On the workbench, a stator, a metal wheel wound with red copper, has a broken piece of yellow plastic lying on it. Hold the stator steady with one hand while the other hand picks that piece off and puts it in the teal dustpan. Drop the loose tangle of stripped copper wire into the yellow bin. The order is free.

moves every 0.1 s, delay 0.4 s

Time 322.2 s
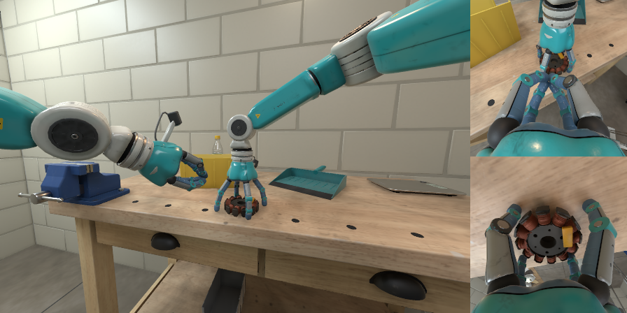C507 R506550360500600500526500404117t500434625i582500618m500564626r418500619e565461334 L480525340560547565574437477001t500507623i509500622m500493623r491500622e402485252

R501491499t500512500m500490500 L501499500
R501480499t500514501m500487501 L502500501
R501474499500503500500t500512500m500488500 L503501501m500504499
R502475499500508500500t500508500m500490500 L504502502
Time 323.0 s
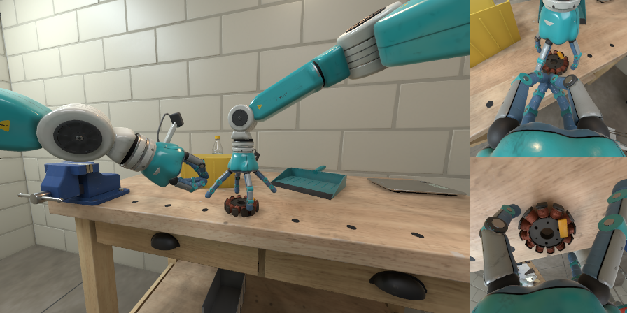C507 R506541359500600500521500402103t500442623i596500608m500559624r404500609e567457333 L482526341560547565574437477000t500506623i509500622m500493622r491500622e404486252

R502496499500526499500t500507500m500489495e496492497 L505503504
R502496499500526499500t500508500m500488491 L506503504
R502496500501526499500t500508498m500487490 L505503504
R503497499501526500500t500507496m500489492 L505503504
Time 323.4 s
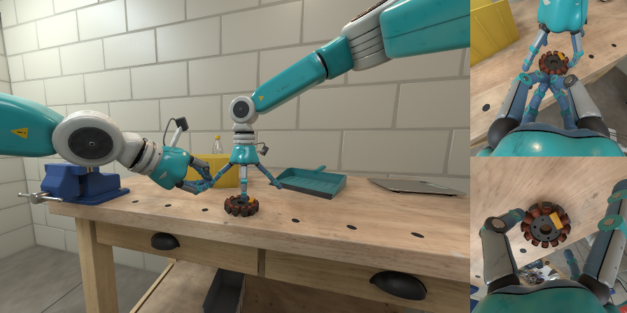C507 R508539359501600501483501401083t500449623i596500608m500546623r404500609e568454332 L483528343560547565574437477000t500506623i509500622m500494622r491500622e406487254

R503497499500526500500t500509493m500489496 L505504503
R503496499500527499500t500511490m500490499 L505503503e507500504
R503496499500527499500t500512492m500495500 L505503504
R504497499500526499500t500509495m500495500 L506503504
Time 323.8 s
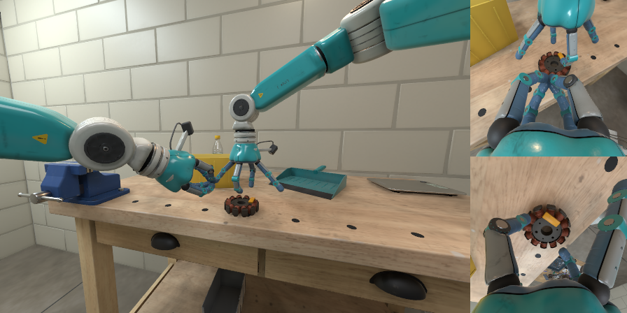C507 R508538359502600501446502416057t500459621i596500608m500530613r404500609e566451331 L486530345560547565574437477000t500506623i509500622m500494622r491500622e409488256

R503497499500526499500t500506498 L505504504
R503496499501526499500t500505500 L505503503
R503496499501526499500t500504500 L505503504
R503497499500526499500 L505503504
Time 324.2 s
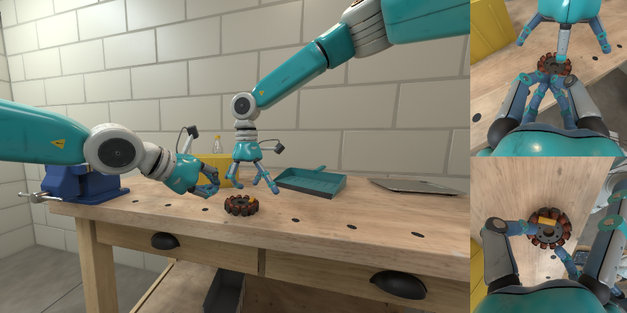C507 R510536359503600500417502444035t500473612i596500608m500522611r404500609e566449330 L488532347560547565575437477000t500506623i509500622m500494622r491500622e412489257

R503497499500526500500t500506497i498500502m500493496r501500501 L505503504
R503497499500526500500t500503500i499500500m500500499r499500500 L505503504
R503496499500525499500t500503498i498500501m500495497r501500501 L505503503
R503496499501522499500t500500501i501500499m500503502r499500500 L505502502
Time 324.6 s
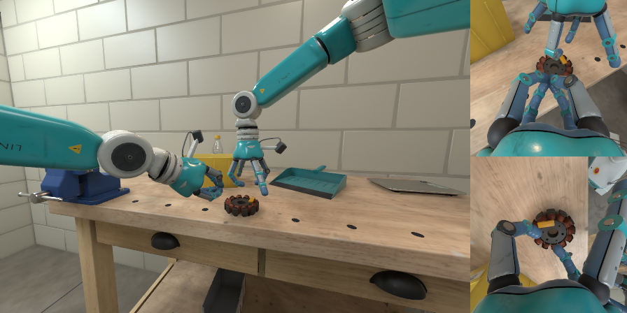C507 R511536359504600500402504481028t500478611i596500608m500519611r404500609e565447329 L490534349560547565574437477000t500506623i509500622m500494622r491500622e416491258

R502497499500518499500 L503502502
R502498499500514500500e495495498 L503501502
R502498499500510500500t500499501 L502500502
R501498499500507500500e491491495 L501500500
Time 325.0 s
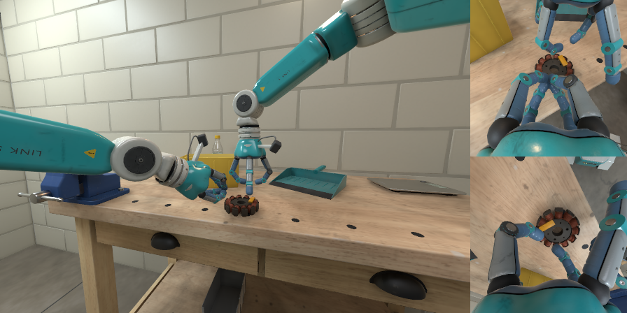C507 R512535359504600499403504522021t500482610i595500609m500517610r403500608e564444328 L492536351560547565574437477000t500506623i509500622m500494622r491500622e418493259

R501499499500504500500 L501500500
hold
hold
Rr498500498 L501498499
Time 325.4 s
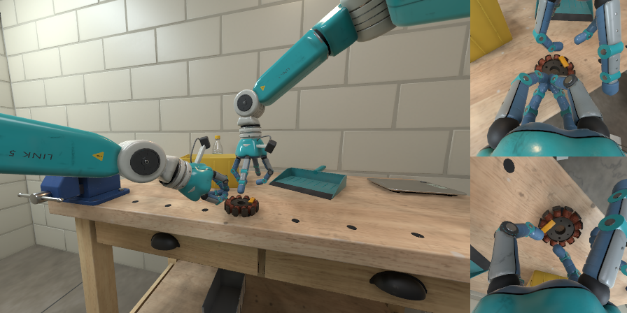C507 R513535359504600498407504535024t500481611i596500608m500519611r405500610e562442326 L493538351560547565574437477000t500506623i509500622m500494622r491500622e420494260

hold
hold
hold
R500503499500498500500 L504500501
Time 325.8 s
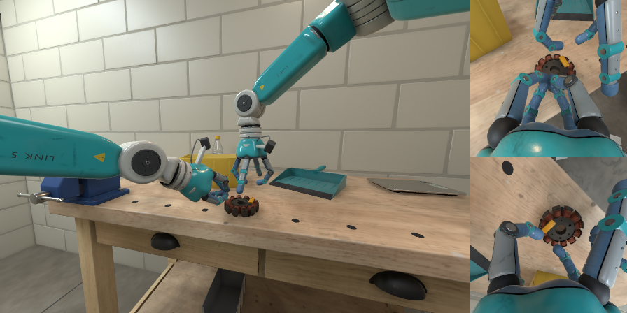C507 R513535359504600498407504536025t500481611i596500608m500519611r405500610e561441326 L493538351560547565574437477000t500506623i509500622m500494622r491500622e420494260

R500509499500496500500 L507502502
R500514499501495500500 L511504503
R500515498501495500500 L512505504
R500513498500496500500 L509506503
R501509499 L504506501
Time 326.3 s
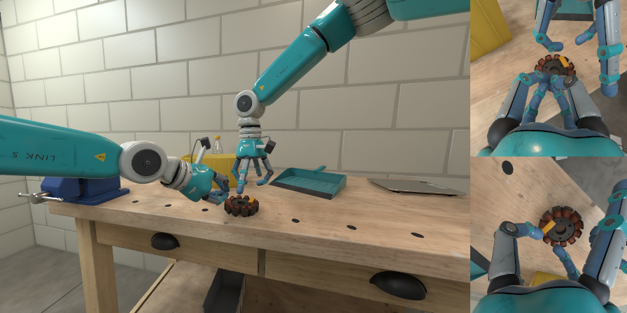C507 R512536359504600498406504534025t500481611i596500608m500519611r405500610e561442326 L494538352560547565574437477000t500506623i509500622m500494622r491500622e422495260

R500506499 L502505500
R500504499 L501503499
hold
R501499499
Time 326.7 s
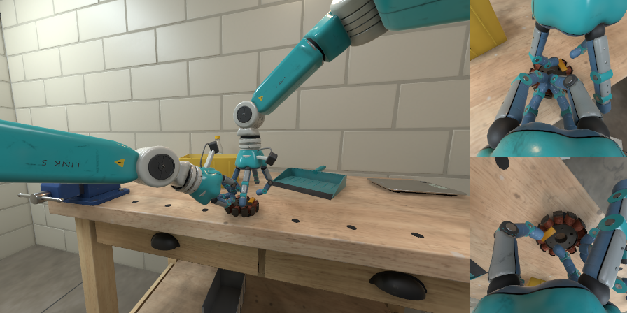C507 R512543359504600499404504528025t500481611i596500608m500519611r405500610e559445328 L498541354560547565574437477000t500506623i509500622m500494622r491500622e426498261

hold
hold
hold
L500502500
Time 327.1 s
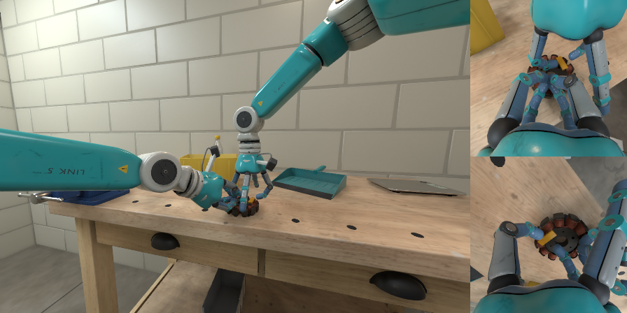C507 R512545359504600499404504528025t500481611i596500608m500519611r405500610e559446328 L498543354560547565574437477000t500506623i509500622m500494622r491500622e427499261

L500505500
L501506499
L501507499
hold
hold
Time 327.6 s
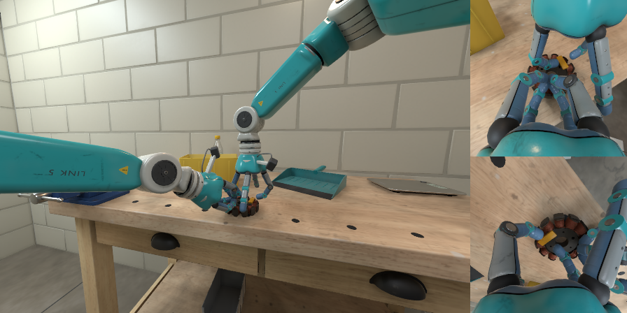C507 R512545359504600499404504528025t500481611i596500608m500519611r405500610e559446328 L498544354560547565574437477000t500506623i509500622m500493622r492500621e427500261

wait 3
R501500500
R501503501
R501505501
R501504500
R501503500
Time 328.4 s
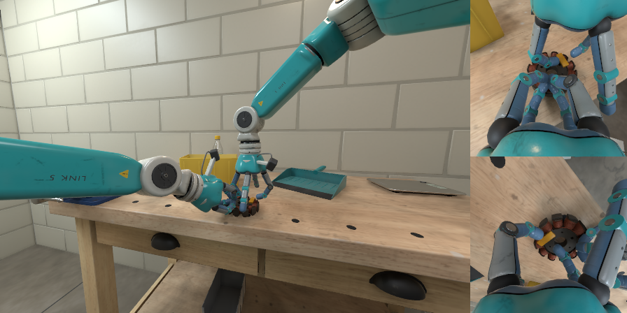C507 R512545359504600499404504528025t500481611i596500608m500519611r405500610e559446329 L498545354560546565574437477000t500506623i509500622m500494622r492500621e427502261

R500503500
R500503500
R500502500 Lr500500499
R501501500 Lt500498499m500502499
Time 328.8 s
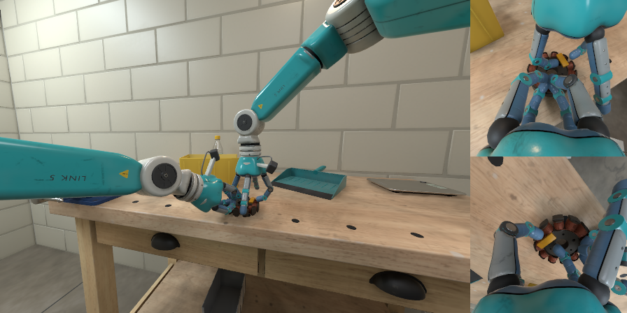C507 R513547359504600499404504528025t500481611i596500608m500519611r405500610e558448329 L498545354560546565574437477000t500506623i509500622m500494622r492500621e427502261

hold
Lt500498498
hold
Rt500499502 Li497500499
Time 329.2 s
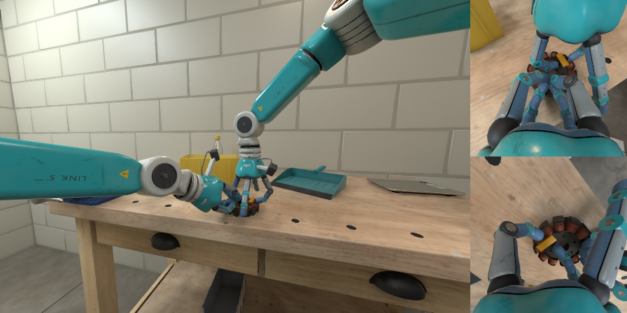C507 R513548359504600499404504528024t500481610i596500608m500519611r405500610e558448329 L498545354560546565574437477000t500506623i509500622m500494622r492500620e427502261

hold
Lr499500501
hold
Rt500498503 Lr499500500
hold
Rt500501502m500496500r499500499
R501500500t500504501m500495500
Rm500495500
Rt500504500m500495499r498500498
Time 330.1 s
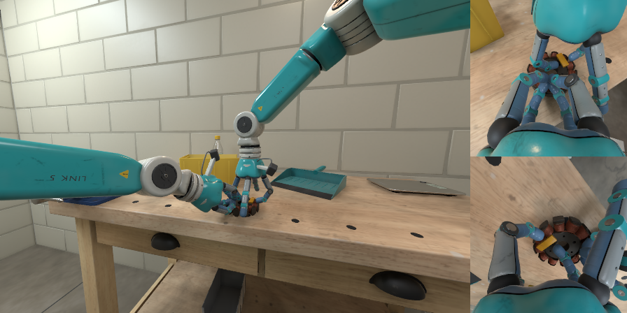C507 R513548359504600499404504528024t500482611i596500608m500519611r405500610e558448329 L498545354560546565574437477000t500507622i509500622m500494622r492500620e427502261

R500500500t500504501m500495500 Li497500499
Rm500495500
Rt500504500m500495500
Rt500500499m500498498r498500498 Lm500501499
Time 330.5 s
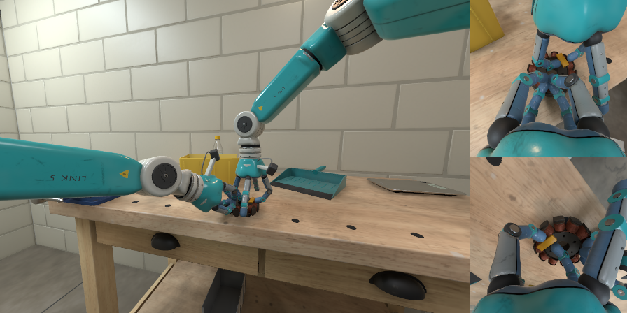C507 R513548359504600499404504528014t500486611i596500608m500514611r406500610e558448329 L498545354560546565574437477000t500507622i509500622m500494622r492500620e427502261

Rt500502498i496500504m500495495r501500500 Li496500498
Ri495500504r503500502
Rt500503499i495500504m500495497r503500502
Ri495500504r502500501
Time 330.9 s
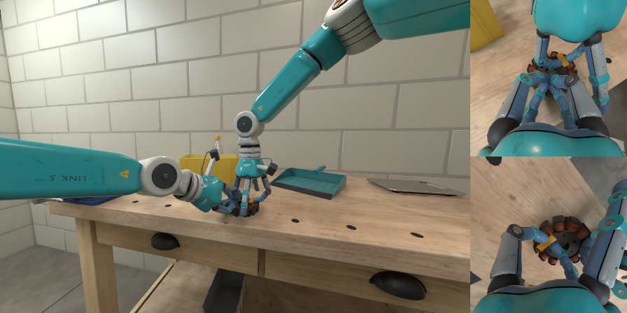C507 R513547359504600499404504528009t500489611i596500608m500511612r406500611e558448329 L498545354560546565574437477000t500507622i509500622m500494622r492500620e427502261

Ri495500504
Ri494500504r499500499
hold
hold
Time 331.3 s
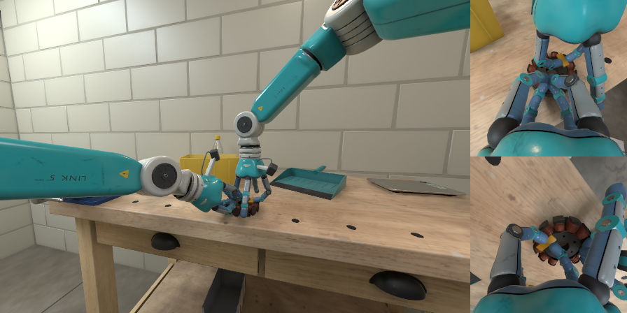C507 R513548359504600499404504528008t500489610i591500613m500510611r413500616e558448329 L498545354560546565574437477000t500507622i509500622m500494622r492500620e427502261

Ri496500502
hold
hold
hold
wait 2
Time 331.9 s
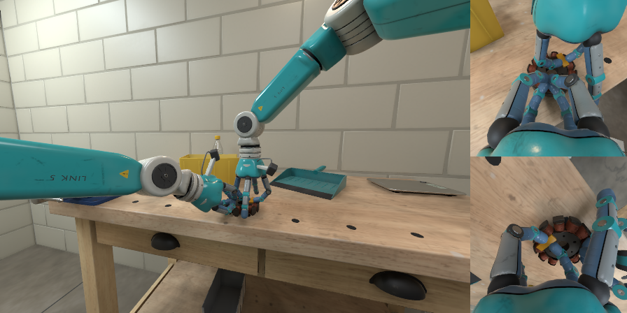C507 R513548359504600499404504528008t500489610i582500618m500510611r416500618e558448329 L498545354560546565574437477000t500507622i509500622m500494622r492500620e427502261

hold
hold
hold
hold
hold
Lm500501499
hold
hold
Li496500498
hold
hold
hold
hold
Li495500498
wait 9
Li495500498
R500499500
R500497500 Lm500501499
R501496500
R501493500m500496498
R501491500t500502498i501500500m500497499r495500497
R500488499i502500499r494500496
R500487499i503500498 Lm500501500
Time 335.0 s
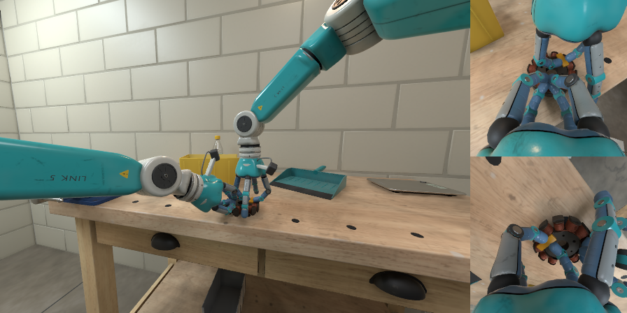C507 R513547359504600499404504528008t500489611i582500619m500510611r416500618e558448329 L498545354560546565574437477000t500507622i508500622m500493621r492500620e427502261

R501484500t500502499r496500497
R502480501
R507478506
R514479512
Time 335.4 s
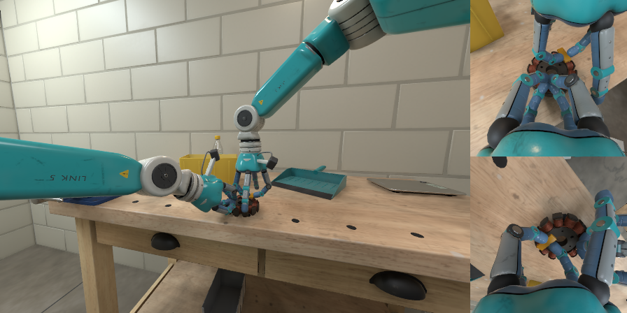C507 R512542359504600499404504528008t500489610i584500618m500511612r412500615e560445328 L498545354560546565574437477000t500507622i508500622m500493621r492500620e427502261

R518485514501494499500
R518492514502487498500e514503501
R518496515502483497500e516509504
R519498516503483497500e517511505
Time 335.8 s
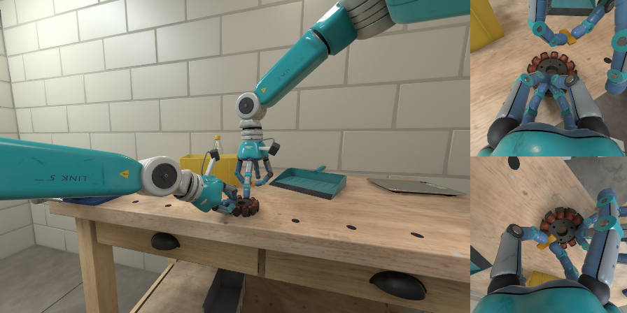C507 R516534362504600499404504528008t500489611i585500617m500511612r412500615e564442326 L498545354560546565574437477000t500507622i508500622m500493621r492500620e427502261

R522498518503483497500e520512504
R526499521503483497500e523515504
R528499522503482497500e522514503
R528499522503482497500e520513502
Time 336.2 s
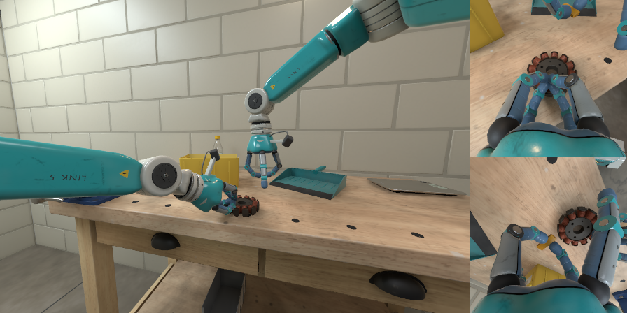C507 R524531368508600504400508506008t500489611i585500617m500511612r412500615e571444327 L498544354560546565574437477000t500507622i508500622m500493621r492500620e427501261

R528499523503483497500e518512501
R528499523503483497500
R527499523503483497500
R528499523503483497500
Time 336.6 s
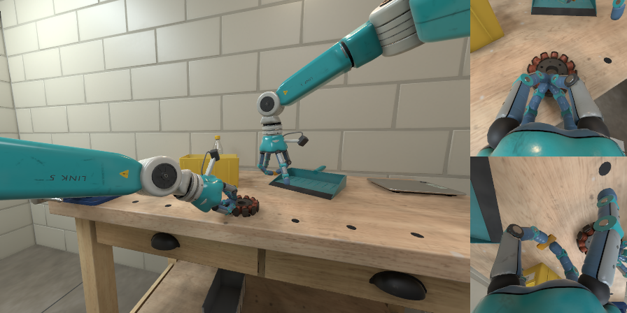C507 R536531378511599510403513479008t500489611i585500617m500511612r412500615e581451329 L498545354560546565574437477000t500507622i508500622m500493621r492500620e427502261

R528499522503483497500
R528498522503482497500
R528499523503482497500 Lt500497499
R528499523503483497500
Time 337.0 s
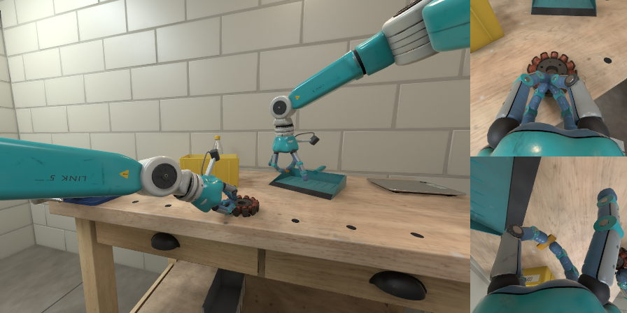C507 R548531389512598517412519456008t500489611i585500617m500511612r412500615e587454328 L498545354560546565574437477000t500507622i508500622m500493621r492500620e427502261

R528499523503483497500 Li495500498
R527498523503483497500
R527499522503482497500
R527500521503482497500
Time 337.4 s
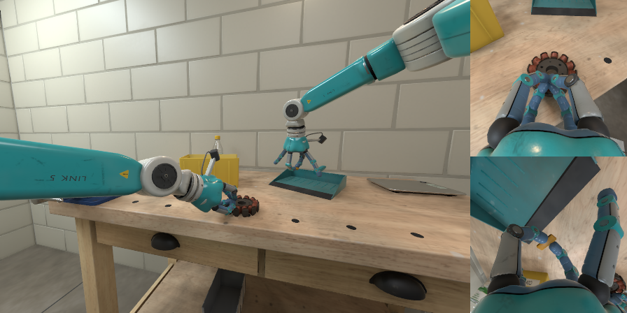C507 R560531399511596524428525435008t500489611i585500617m500511612r412500615e592457328 L498545354560546565574437477000t500507622i508500622m500493621r492500620e427502261

R523500518504483497500
R519501516503483497500
R519504517503485497500
R520509519502488498500
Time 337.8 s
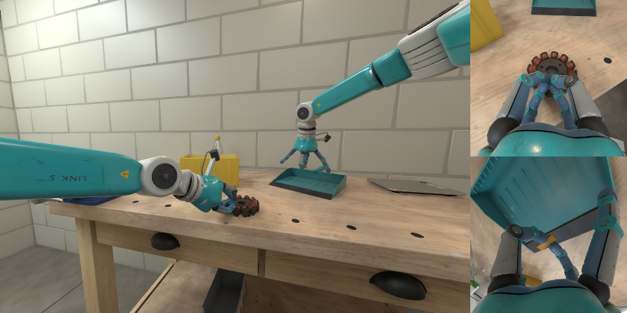C507 R572531409509595530450530419008t500489611i585500617m500511612r412500615e595461328 L498545354560546565574437477000t500507622i508500623m500493621r492500620e427502261

R517518518502493499500
R513526515t500501499i501500500m500496497r498500498
R507527511
R503523507500500500500
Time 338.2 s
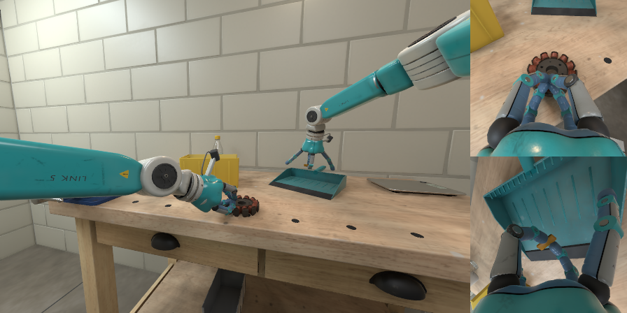C507 R581533417505594535470535411008t500489611i585500617m500511612r412500615e595467329 L498545354560546565574437477000t500507622i508500623m500493621r492500620e427502261

R501516504
R500511502
R501505501
hold
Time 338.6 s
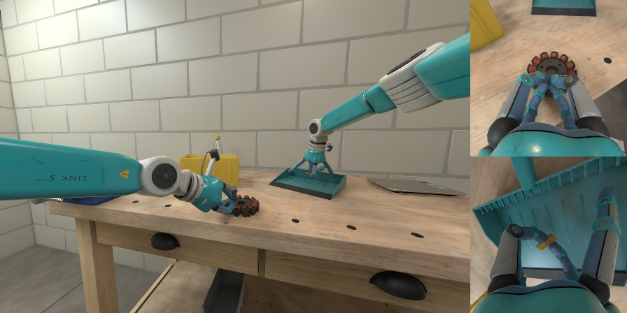C507 R584545422504593536472535411008t500488611i586500616m500510611r413500616e590477333 L498545354560546565574437477000t500507622i508500623m500493621r492500620e427502261

hold
R500499500
hold
hold
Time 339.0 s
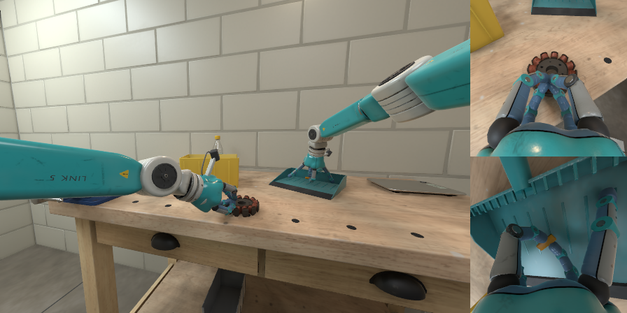C507 R584548423504593536472536411008t500488611i586500616m500510611r413500616e588480334 L498545354560546565574437477000t500507622i508500623m500493621r492500620e427502261

hold
hold
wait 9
Rt500503499i501500499m500498499
hold
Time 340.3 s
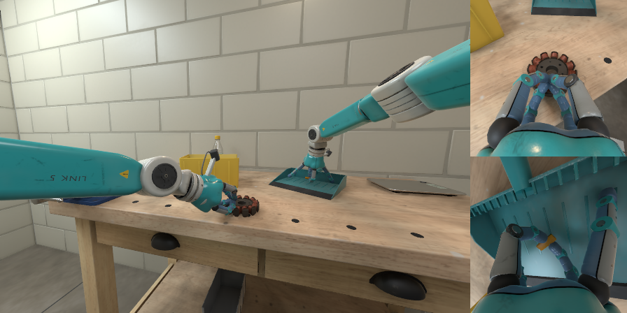C507 R584548423504593536472536411008t500488611i586500616m500510611r413500616e588480334 L498545354560546565574437477000t500507622i508500623m500493621r492500620e427502261

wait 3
Ri499500500m500497499
hold
Rt500504501i510500493m500497501r490500492
Rm500497501
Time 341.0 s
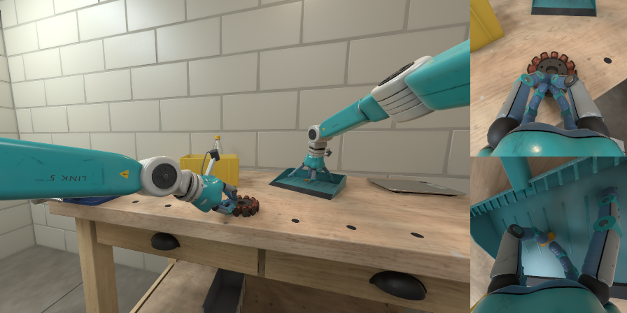C507 R584548423504593536472536411005t500491610i587500616m500509610r413500616e588480334 L498545354560546565574437477000t500507622i508500623m500493621r492500620e427502261

Rt500504501m500496501
Rt500501499m500499499
Rt500502498i499500500m500496497r501500500
Rt500503498i498500502m500496497r503500502 Lm500500499
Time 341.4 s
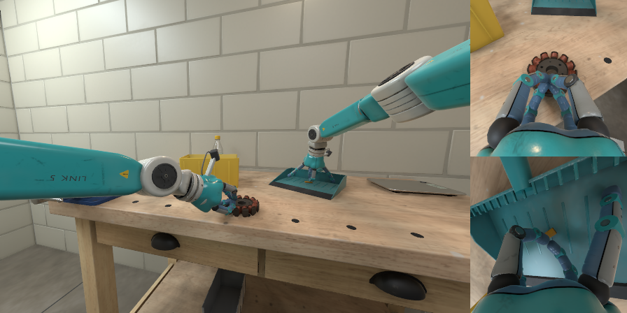C507 R584548423504593536472536411000t500494611i594500610m500506611r407500612e588480334 L498545354560546565574437477000t500507622i508500623m500493621r492500620e427502261

Ri498500502r504500503
Ri499500501r504500503
Ri499500501r504500503
Rr504500503
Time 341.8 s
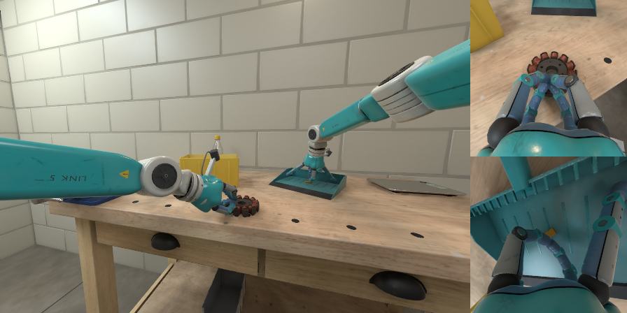C507 R584548423504593536472536411000t500495611i592500612m500505611r407500611e588480334 L498545354560546565574437477000t500507622i508500623m500493621r492500620e427502261

hold
Rt500501499m500497498r502500502
Rt500494500i501500499m500505500r499500499
Rt500481503i503500497m500519502r495500496
Rt500478502m500525501r492500494
Rt500481500m500521501
Ri503500498
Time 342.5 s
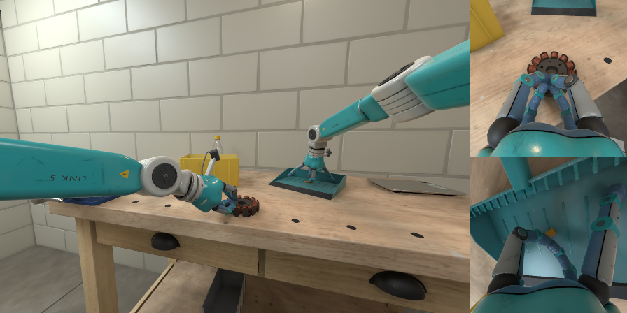C507 R584548423504593536472536411000t500493611i591500613m500506611r412500615e588480334 L498545354560546565574437477000t500507622i508500623m500493621r492500620e427502261

Rm500506500
Ri503500497
Ri504500496
hold
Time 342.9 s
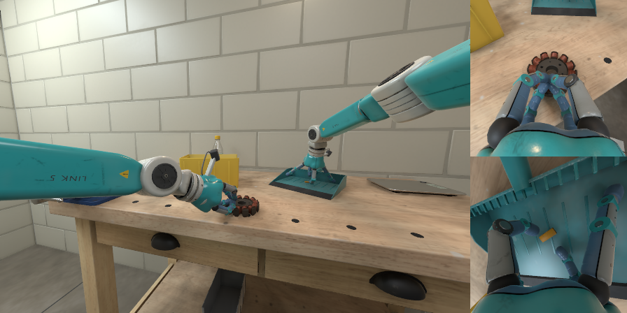C507 R584548423504593536472536411045t500470612i591500613m500529612r404500609e588480334 L498545354560546565574437477000t500507622i508500623m500493621r492500620e427502261

hold
Ri501500499
R501497499 L500501498
R500487497 L497493494
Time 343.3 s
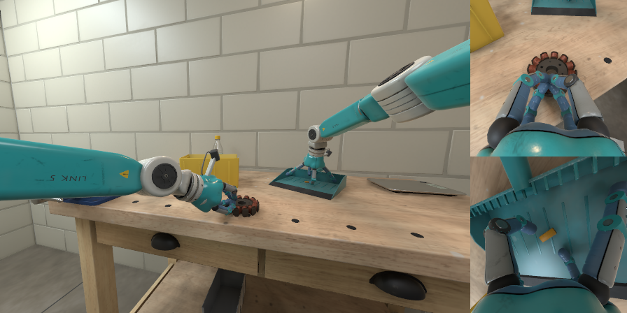C507 R584548423504593536472536411049t500469612i595500609m500532612r404500609e588480334 L498545354560546565574437477000t500507622i508500623m500493621r492500620e427502261

R500476495 L491483488499500501500m500501500
R499468492e509475494 L483477480495500504500
R499466492 L476476472491500509500r501500500
R500472493 L471475466488500512500
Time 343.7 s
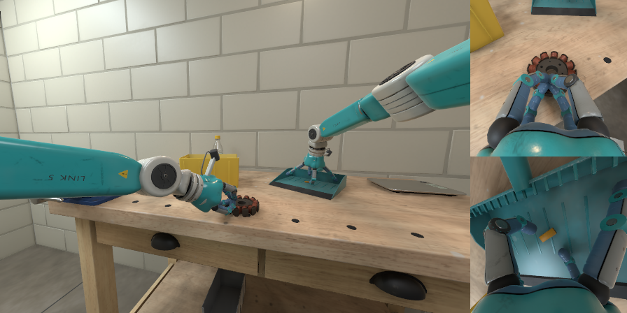C507 R584546422505593536472535411049t500469612i596500608m500532612r404500609e590478333 L497544353560547565575437477001t500507622i508500623m500492621r491500620e426499261

R501481495 L469474463486500513500r502500500
R500489497 L471476465486500512500
L474479469488500510500
L479483475491501508500r502500499
